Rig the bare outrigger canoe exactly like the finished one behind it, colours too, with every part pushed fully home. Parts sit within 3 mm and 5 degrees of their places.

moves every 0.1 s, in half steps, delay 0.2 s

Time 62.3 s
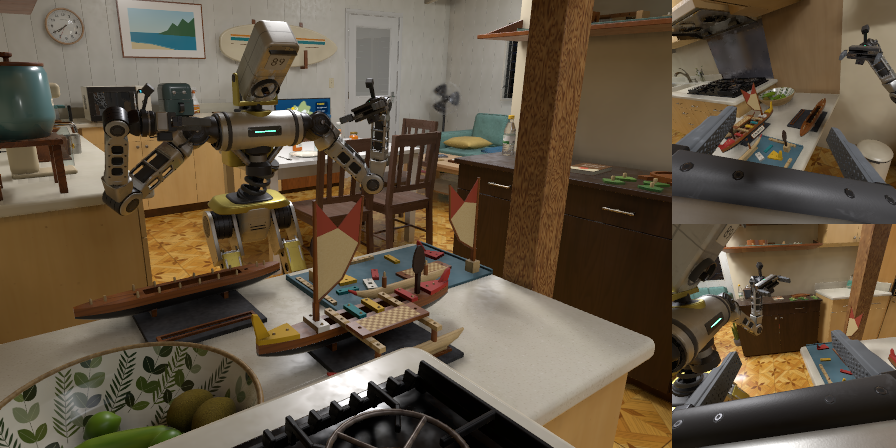C517 R414529581588507546547482413110e345583594 L518526639459507409417538541110e535593703

hold
R500494500 L500494500
R500480500e500480500 L500480500e502480501
R500464500e500464500 L500464500e500464500
R500454500e500456500 L500454500e500456500
R500456500e500456500 L500456500e500456500
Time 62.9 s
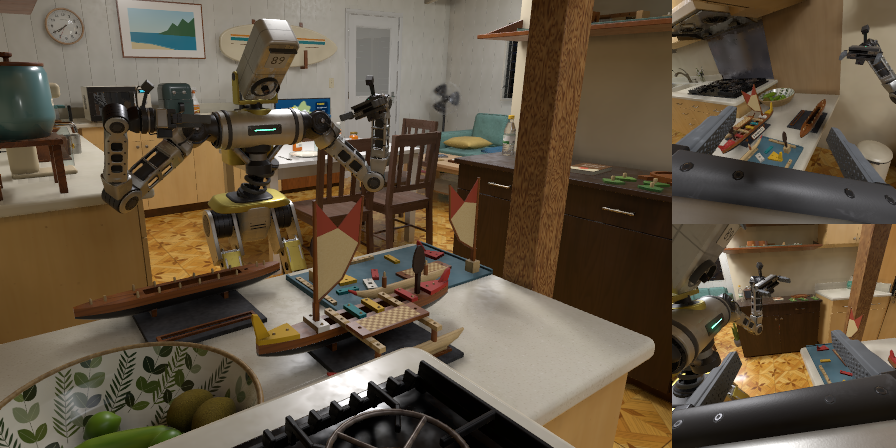C517 R414525581588507546547482413110e345581593 L518523639459507409417538541110e536591703

R500464500e500462504 L500464500e494464499
R500482500e500480504 L500482500e494482499
R500496500 L500496500
hold
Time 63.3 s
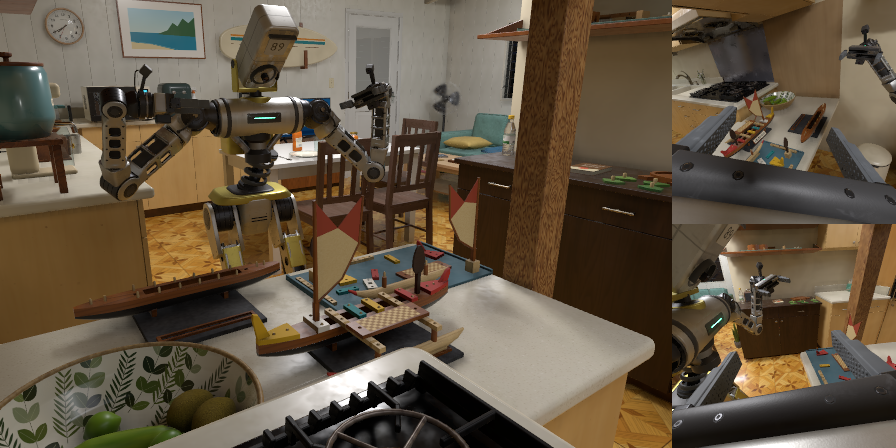C517 R414517581588507546547482413110e345571593 L518514639459506409417538541110e536582703

hold
hold
hold
B500500503
B500500512
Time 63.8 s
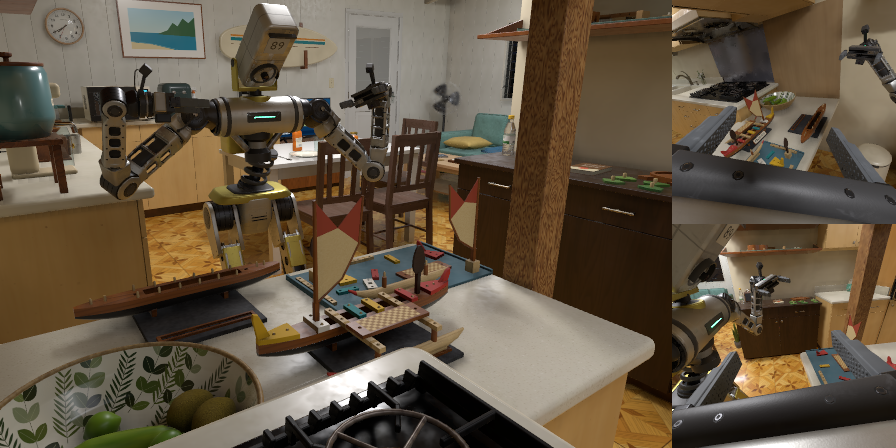C517 R414517581588507546547482413110e345571593 L518514639459507409417538541110e535581703

B500500523
B500500534
R502500501 B500500543
L501500503 B500500552
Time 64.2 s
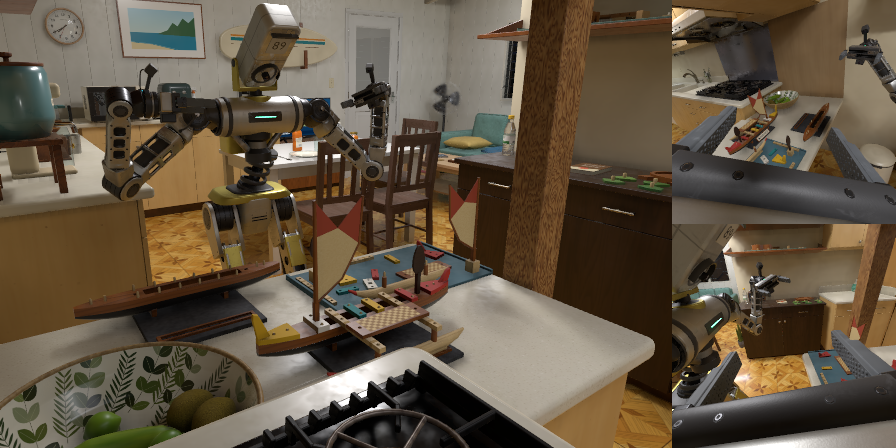C517 R418517580586507550551482416110e347571591 L520514644463507407415538537110e535581706

B500500560
B500500567
B500500572
B500500576
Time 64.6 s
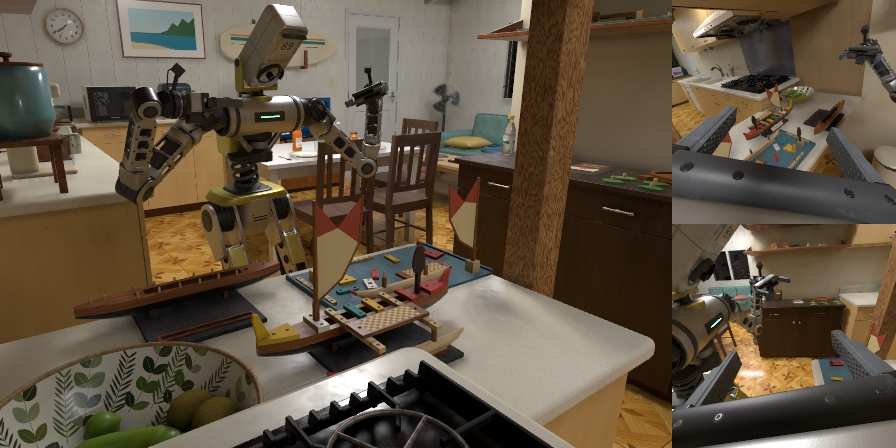C517 R435517580577507564564482425110e362571579 L524514660479507403410538522110e529581722

R502500501 B500500579
B500500579
B500500579
B500500577
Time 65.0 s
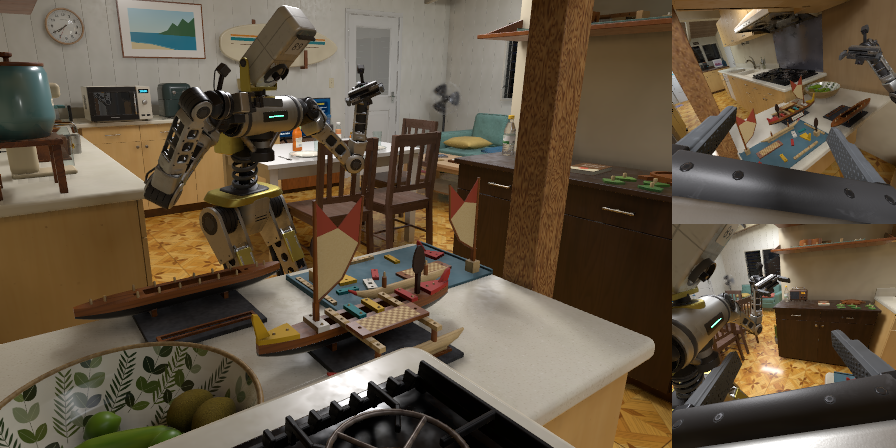C517 R458517584560507580580482442110e386571567 L526514682502507400408538501110e516581744

B500500573
B500500567
B500500561
B500500554
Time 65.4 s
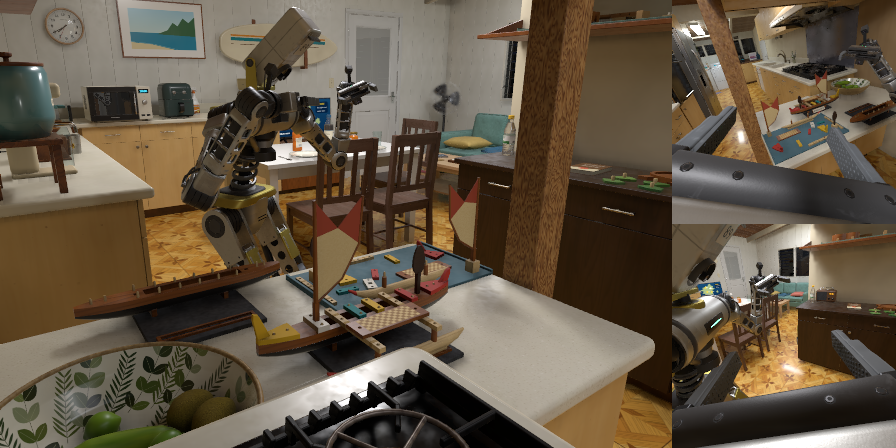C517 R478517593540507591591482462110e413571560 L522514704524506403410538480110e499581763

R499500497 B500500545
B500500535
B500500525
L501500498 B500500515
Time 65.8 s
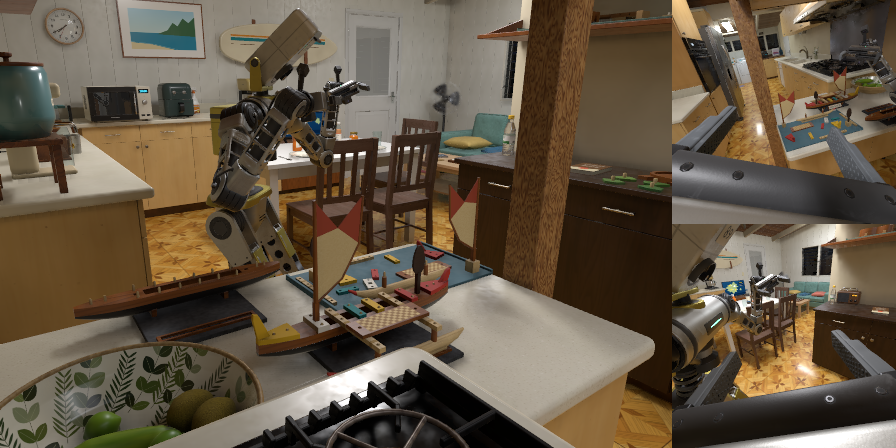C517 R491517602526507596595482476110e433571559 L517514718539506408414538466110e484581773

R498500499 B502500505
B511500500
L501500498 B526500499
B540500499
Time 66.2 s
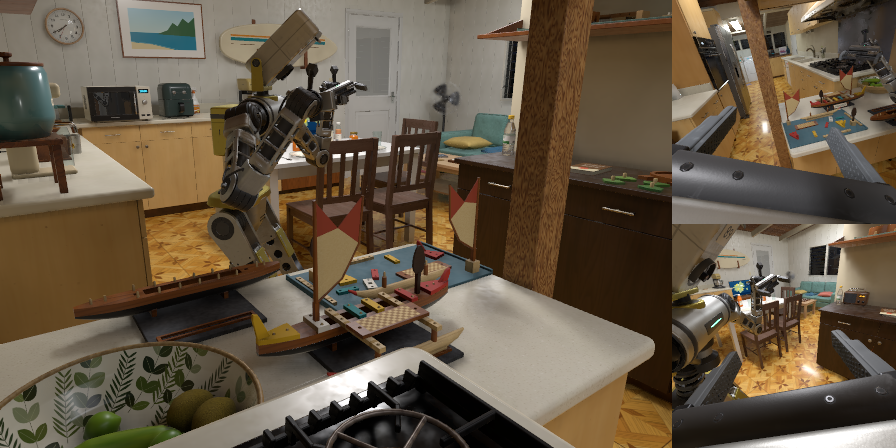C517 R493517604522507597596482479110e439571560 L516514721542506410415538463110e479581776

B551500499
B557500500
B559500500
B556500499
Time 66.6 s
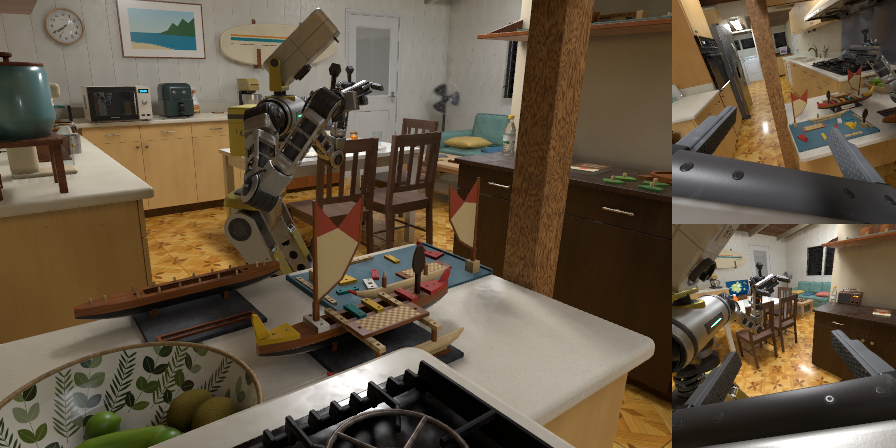C517 R511517601523507597596482479110e453571557 L534514718542506410415538463110e495581773

B549500499
B538500500
B525500500
B510500499
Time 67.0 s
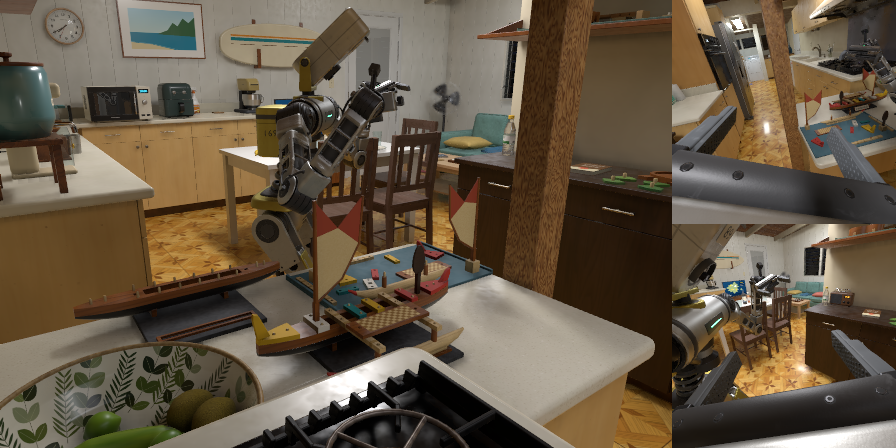C517 R532517597523507597596482479110e477571553 L556514714542507409415538464110e519581769

B501500491
B498500477
B499500461
R501500498 L502500496 B500500448
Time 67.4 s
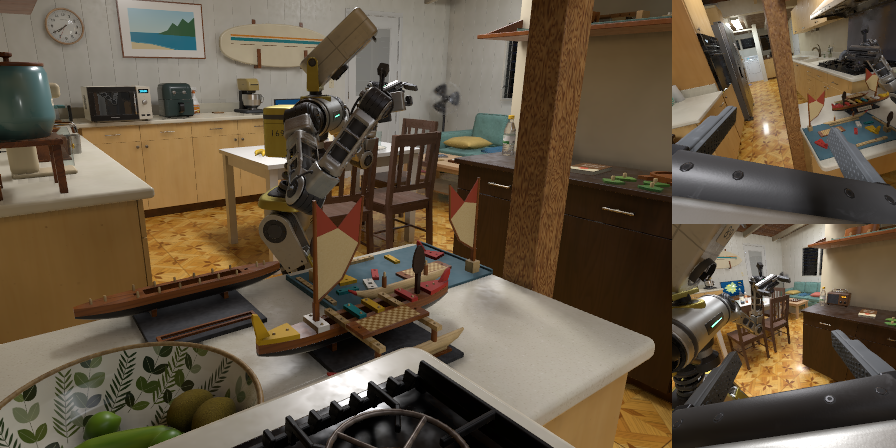C517 R537517595524507597596482477110e483571552 L562514712540506409415538465110e526581767

R498500499 B501500438
R498500499 L501500498 B501500432
B500500430
B500500434
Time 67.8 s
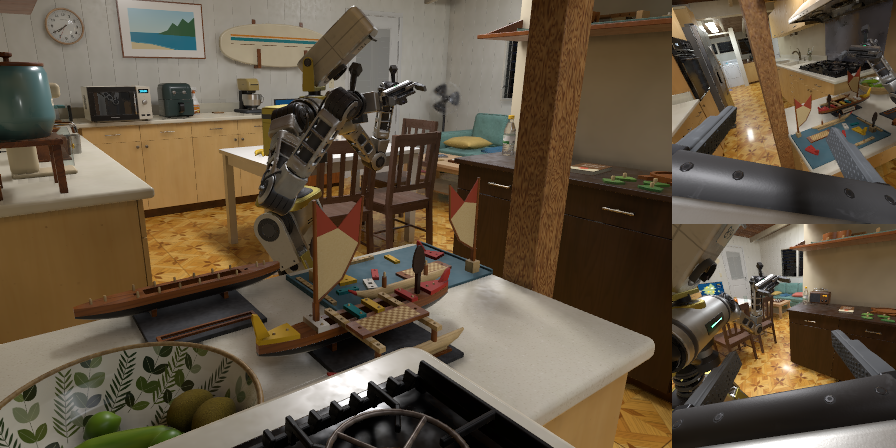C517 R524517585540507591591482462110e465571552 L568514696525507403410538480110e540581759

B500500441
B500500452
B500500466
L499500502 B500500483
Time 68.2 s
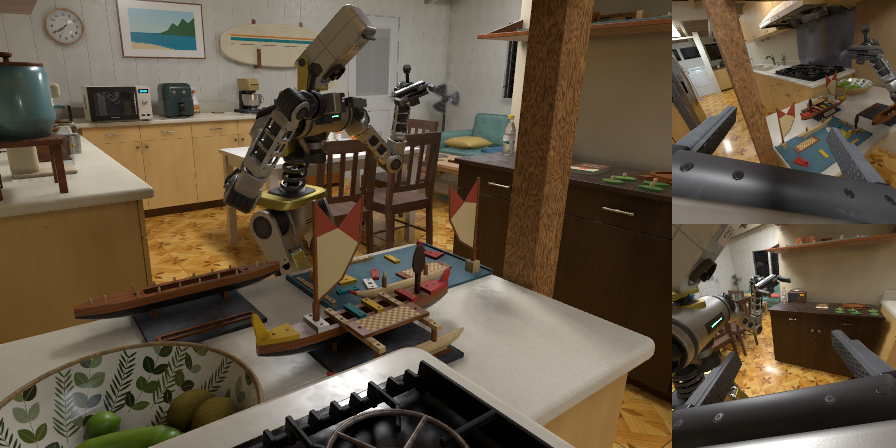C517 R506517577557507582582482445110e441571556 L571514678506507400408538497110e556581744

R502500501 L501500503
L501500503
hold
hold
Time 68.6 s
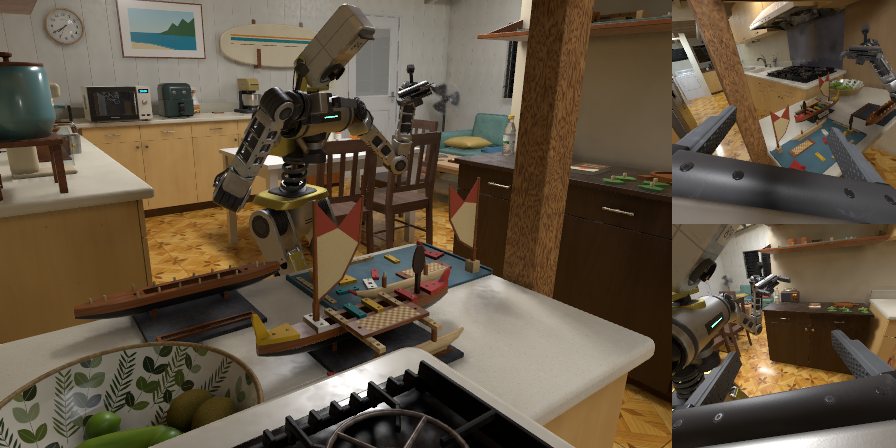C517 R502517576560507580579482442110e434571558 L571514673501506400408538501110e560581738

R501502498500500500460
R500516491499502502460
R502532480498504504460
R503550470497504505460
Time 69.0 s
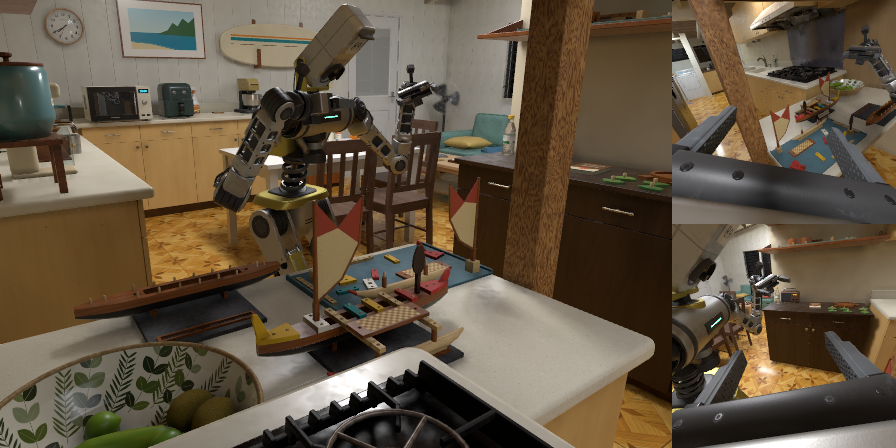C517 R502517576560507580579482442080e434571558 L571514674501507400408538501110e560581738

R503566461493506508500
R504582455492510511500
R505592450490514515500
R506598451489514517500
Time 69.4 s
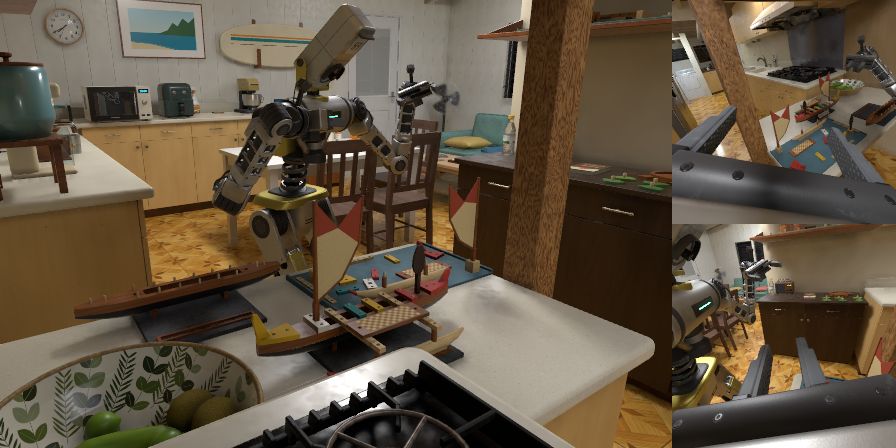C517 R503529569563513577577484439030e433574561 L571514674501507400408538501110e560581738

R506600451490516518500
R505604453489516519500
R504604455488518521500
R504604455488518521500
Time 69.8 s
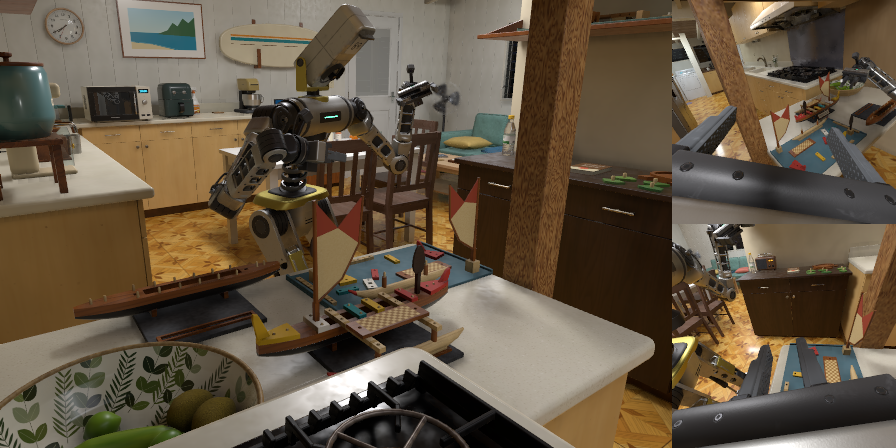C517 R504551558569526568572488431030e429577566 L571514674501507400408538501110e560581738

R504602455490518522500
R503602454491520520500
R503602454491520520500
R503602454491518520500
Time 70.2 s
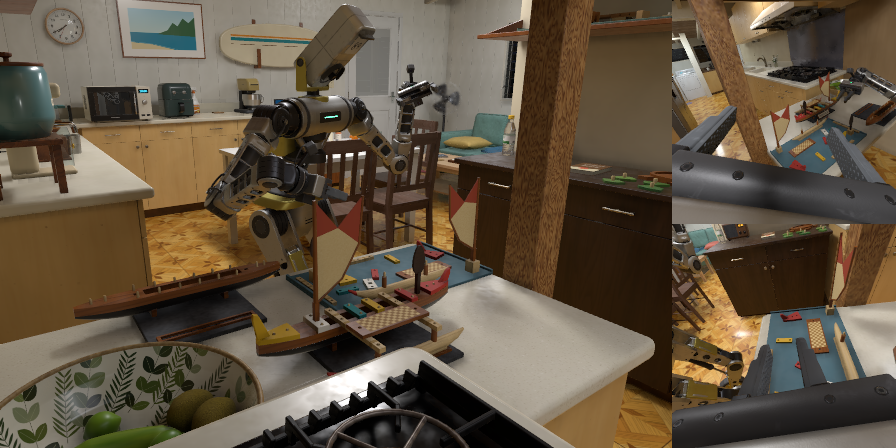C517 R505573548572542556564494423030e425579569 L571514674501507400408538501110e560581738

R503600454494516519500
R503598454495516518500
R505594457494514515500
R505582466496512511500
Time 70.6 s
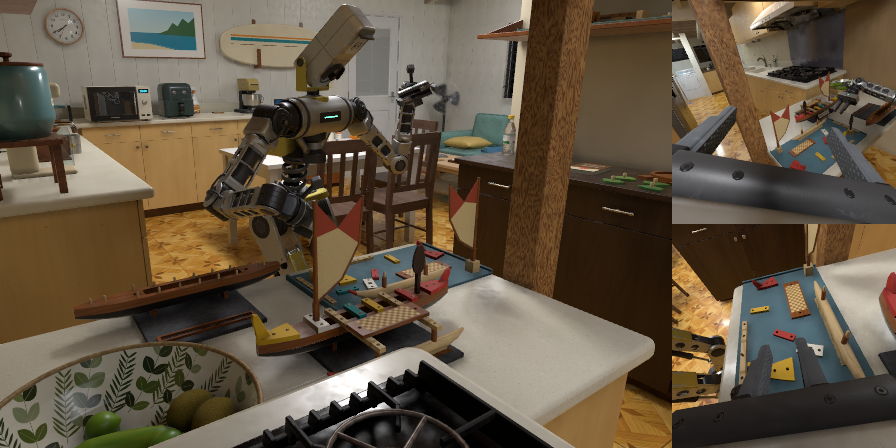C517 R506596538571554544554498416030e424580571 L571514674501507400408538501110e560581738

R505568475497508510500e520512502
R506552485497506505500
R508536493
R505518498
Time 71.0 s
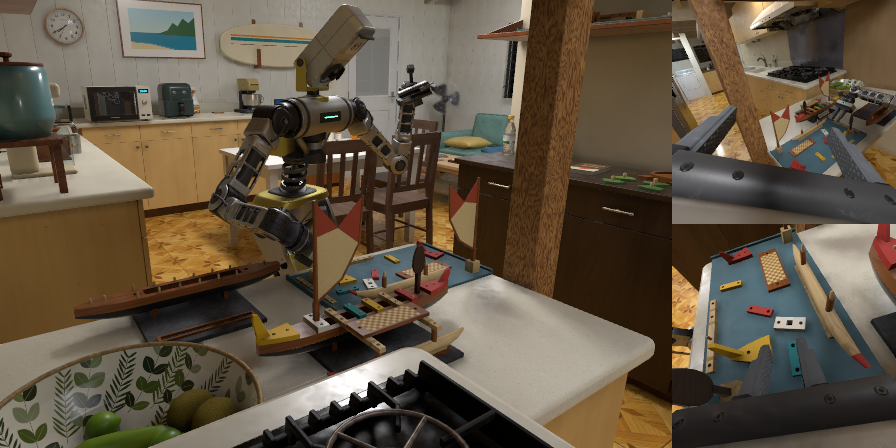C517 R507612531570561538548500412030e428582570 L571514674501507400408538501110e560581738

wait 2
R500500500
R500502500
R503514499
R507526499502500501500
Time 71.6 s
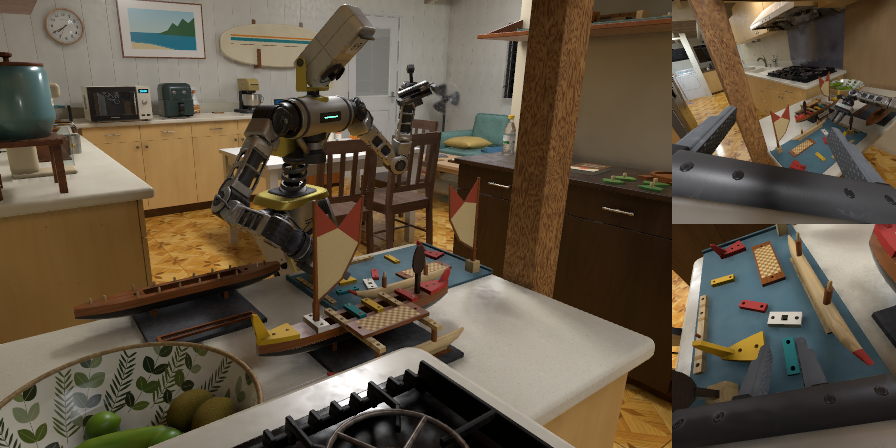C517 R507616531570561537547500411030e429583571 L571514674501507400408538501110e560581738

R512534502
R511534504
R509530505
R507522504
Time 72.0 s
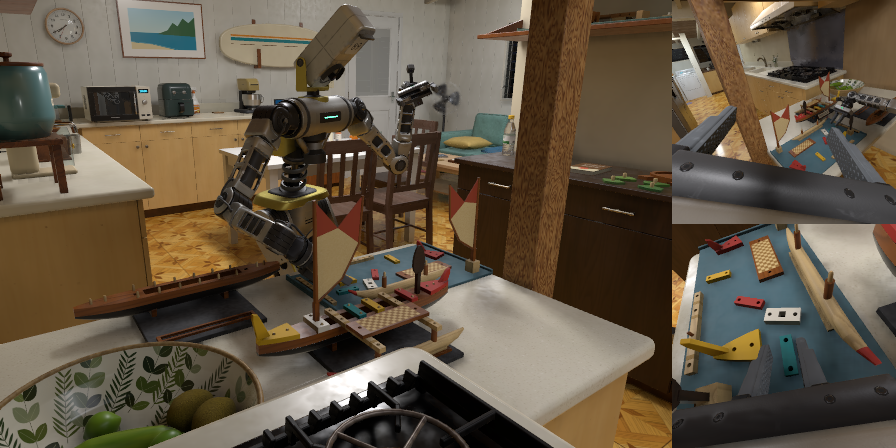C517 R509621531570561537547501412030e432584571 L571514674501507400408538501110e560581738

R505514503
R502508501
hold
hold
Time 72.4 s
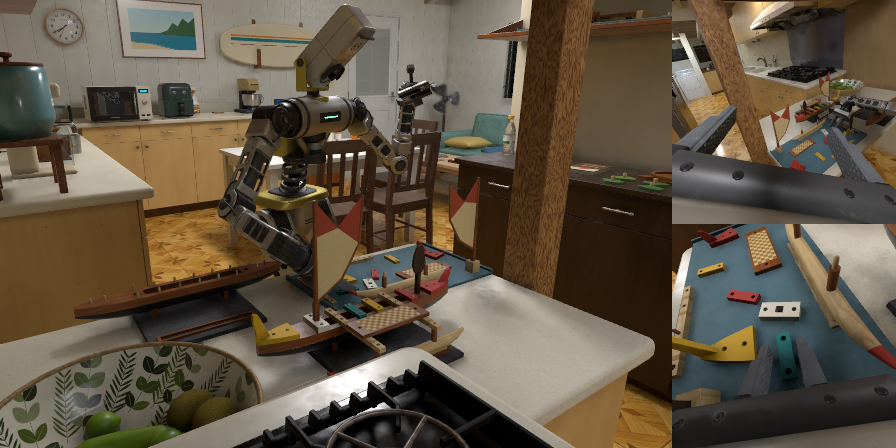C517 R511626532570561537547501412030e433585572 L571514674501507400408538501110e560581738

hold
R502500501500500500470
hold
R500500500
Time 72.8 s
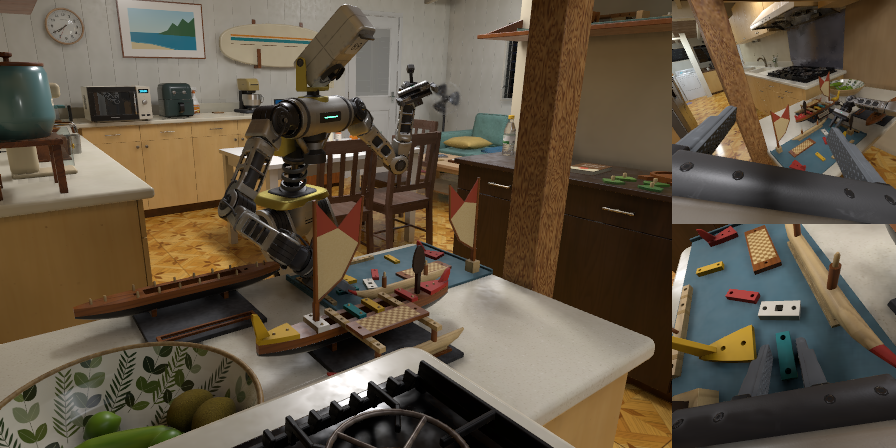C517 R511626532570561537547501411029e434585572 L571514674501507400408538501110e560581738

hold
R500492500
R500476500
R490464497500502500500
R476462494500504500500
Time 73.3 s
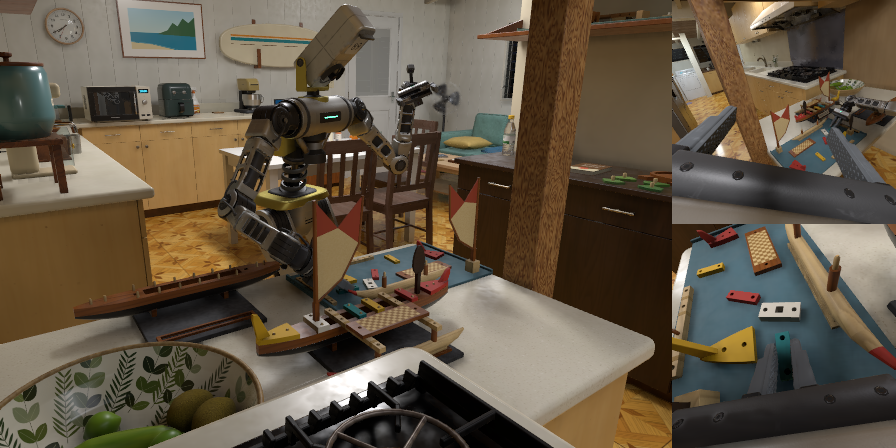C517 R511625532570561537546501411017e433585572 L571514674501507400408538501110e560581738

R455464491500512500500e460494515
R434466487500522500500
R421470482500528500500
R418474480500532500500
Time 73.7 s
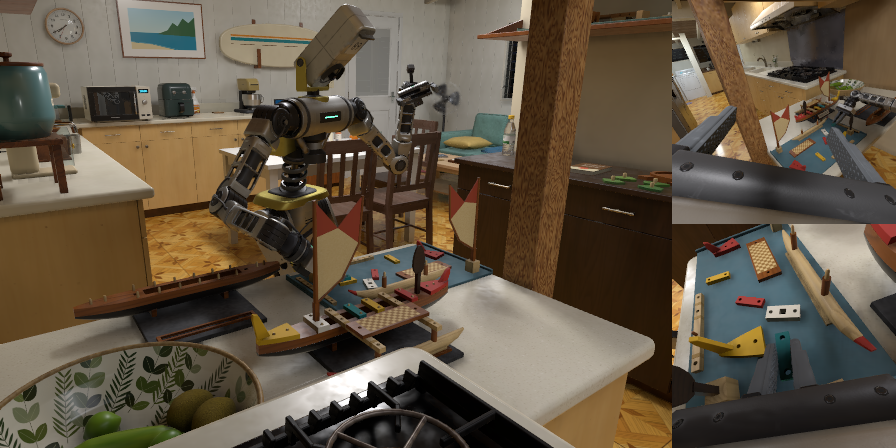C517 R504617530572562532540500408017e427584573 L571514673501507400408538501110e560581738

R418478480500536500500
R420482479500538500500
R424484481500536500500e466506554
R428486481500536500500
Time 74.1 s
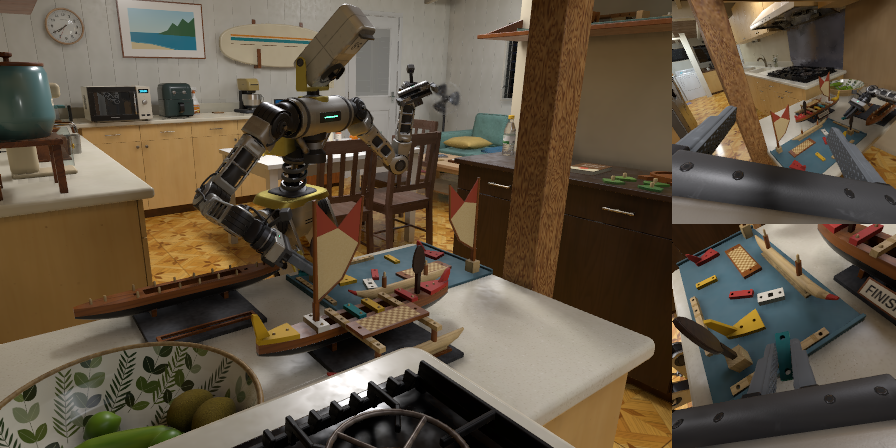C517 R486611526578562513516500401017e413582582 L571514674501507400408538501110e560581738

R430488482500536500500
R431486480500538500500
R428488481500538500500
R428488481500536500500
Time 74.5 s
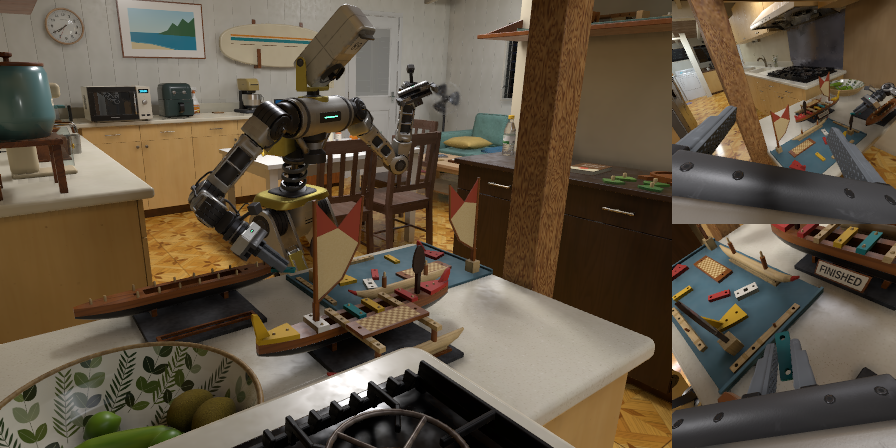C517 R470608522578562491489500401017e407583594 L571514674501507400408538501110e560581738

R428490481500536500500
R428490481500536500500
R425490482500536500500
R424490481500536500500
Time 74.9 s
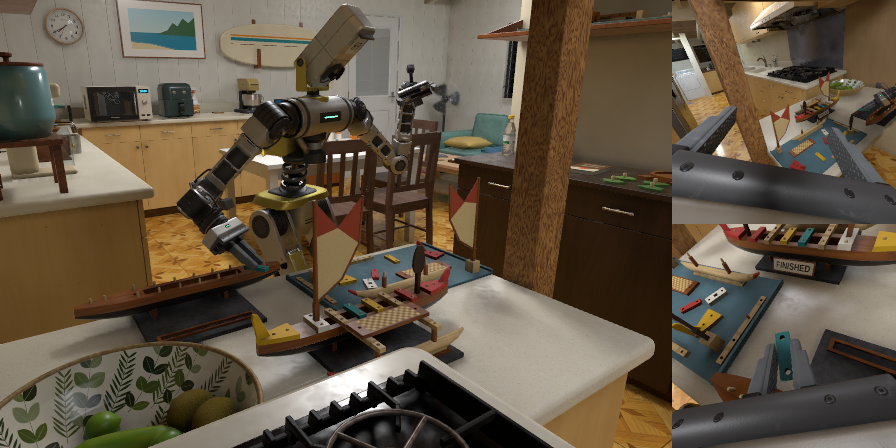C517 R454606518573562470461500408017e403583604 L571514674501507400408538501110e560581738

R421490482500538500500
R417492482500538500500e499502527
R410494481500536500500e500502521
R404496479500536500500
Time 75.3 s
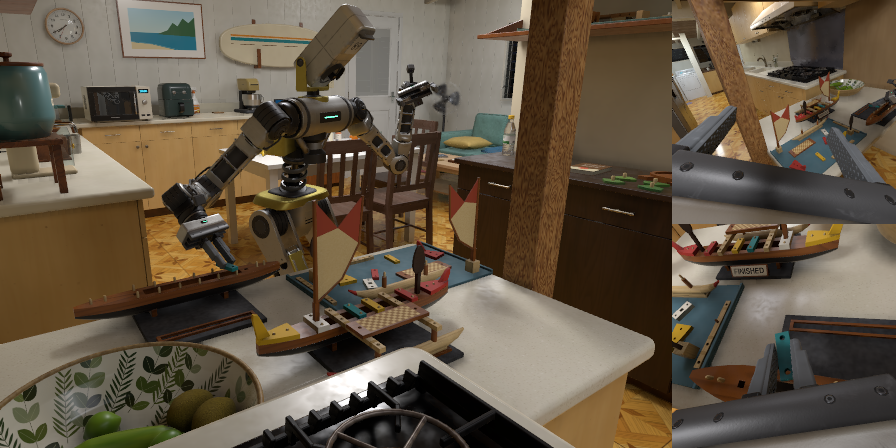C517 R437603514562562451438500422017e401582611 L571514674501507400408538501110e560581738

R409500480499532502500
R421508482499524502500
R443514483500516500500
R467520486500508500500
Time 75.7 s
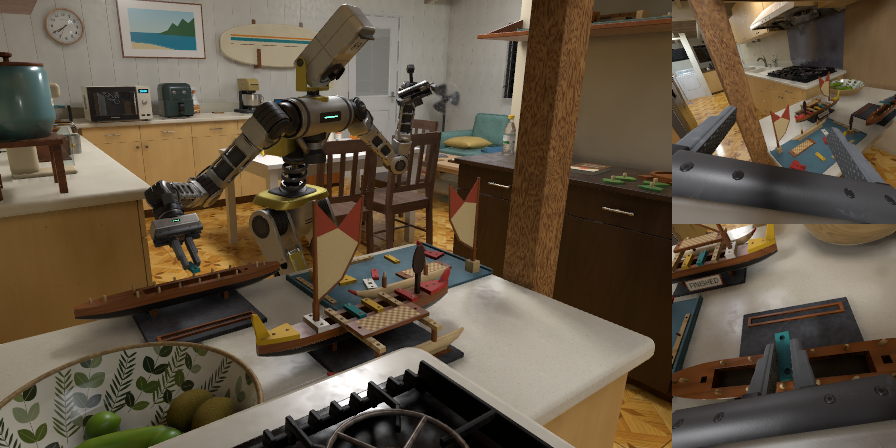C517 R417603510548561437420500439017e400582614 L571514674501507400408538501110e560581738

R485518490
hold
hold
R502500501
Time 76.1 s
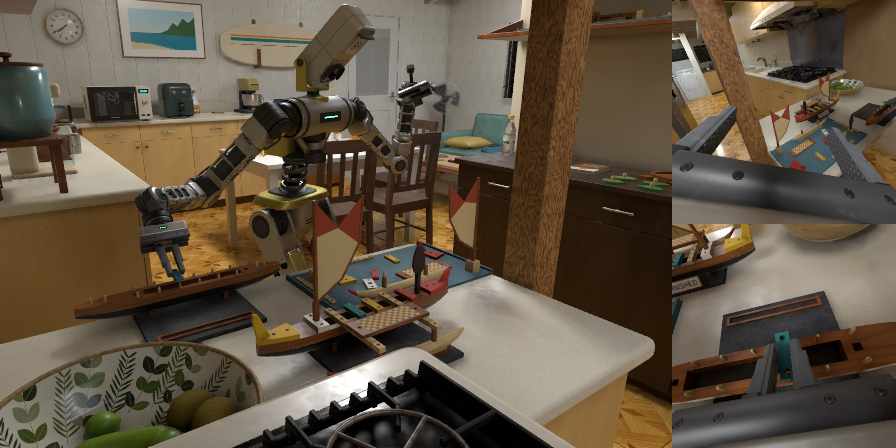C517 R411607507544561435417500444017e400582613 L571514674501507400408538501110e560581738

hold
hold
R500502500500502500500
R499504502
R501506503
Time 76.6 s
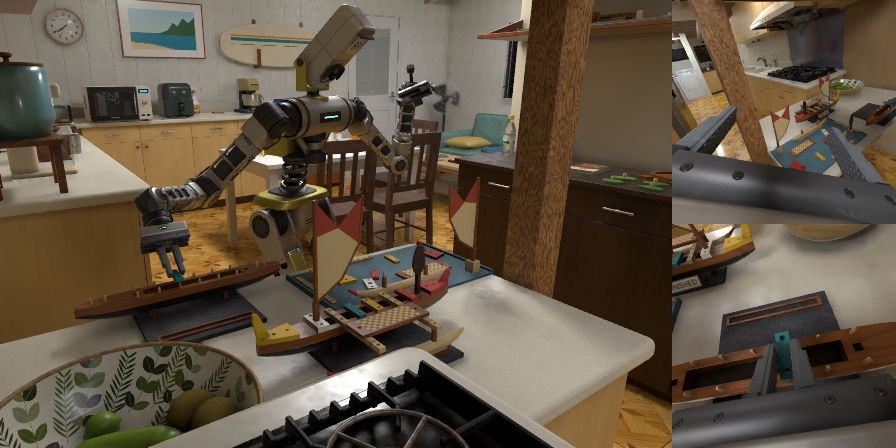C517 R411607507544562435417500444017e400582613 L571514674501507400408538501110e560581738

R500506500
R500506500
R500506500
R500508500
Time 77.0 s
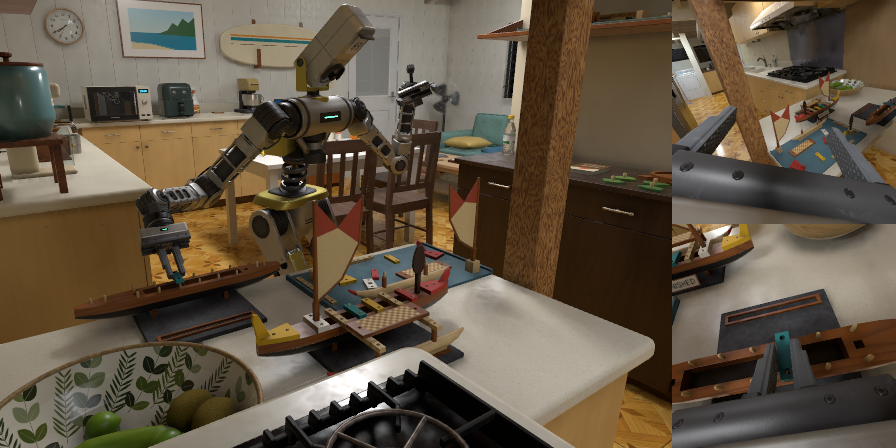C517 R411608507544562434417500444017e401582614 L571514674501507400408538501110e560581738

R500508500
R499510502
R498514504502500501500
R498516504
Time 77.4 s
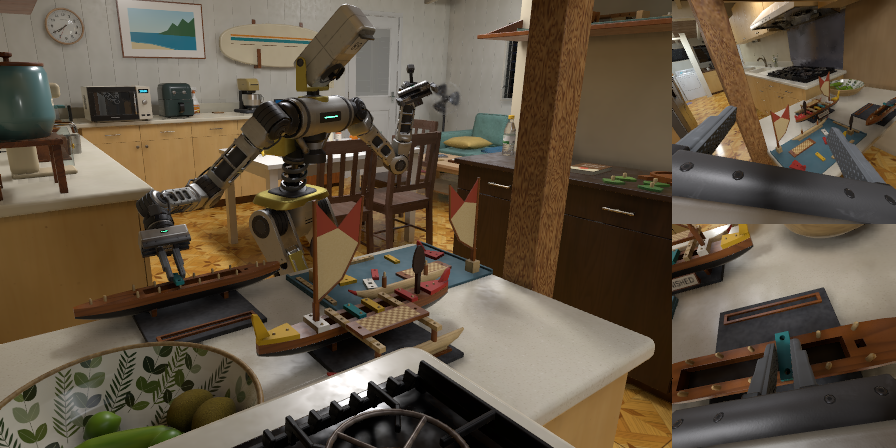C517 R411609507544561434417500444017e401583614 L571514674501506400408538501110e560581738

hold
hold
hold
R499508502502500501510
